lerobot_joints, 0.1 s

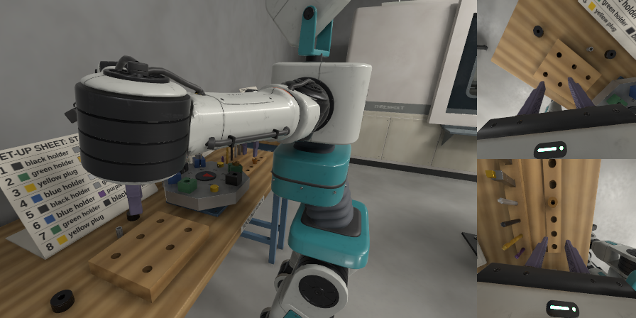R joints 96 71 -104 124 -93 81 -30, 364 -303 104, 0 1 -100, -99 13 0, 45. L joints 111 80 -103 121 -83 95 -92, 362 361 193, 0 0 -100, 73 -69 0, 60. Torso joints 378. Base. Camera -45 691 472, 40 -85 -35, -90 -43 2
{"right_j1.pos": 95.7, "right_j2.pos": 71.3, "right_j3.pos": -104.5, "right_j4.pos": 123.8, "right_j5.pos": -93.2, "right_j6.pos": 81.0, "right_j7.pos": -29.9, "right_grip.pos": 35, "left_j1.pos": 110.6, "left_j2.pos": 79.5, "left_j3.pos": -102.5, "left_j4.pos": 120.7, "left_j5.pos": -83.0, "left_j6.pos": 94.6, "left_j7.pos": -92.4, "left_grip.pos": 47, "t1.pos": 377.6, "forward.pos": 0.0, "left.pos": 0.0, "turn_left.pos": 0.0}

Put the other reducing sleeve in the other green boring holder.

{"right_j1.pos": 93.3, "right_j2.pos": 77.8, "right_j3.pos": -104.7, "right_j4.pos": 118.9, "right_j5.pos": -95.1, "right_j6.pos": 79.7, "right_j7.pos": -29.4, "right_grip.pos": 35, "left_j1.pos": 110.5, "left_j2.pos": 79.4, "left_j3.pos": -102.5, "left_j4.pos": 120.6, "left_j5.pos": -83.0, "left_j6.pos": 94.6, "left_j7.pos": -92.4, "left_grip.pos": 47, "t1.pos": 378.0, "forward.pos": 0.0, "left.pos": 0.0, "turn_left.pos": 0.0}
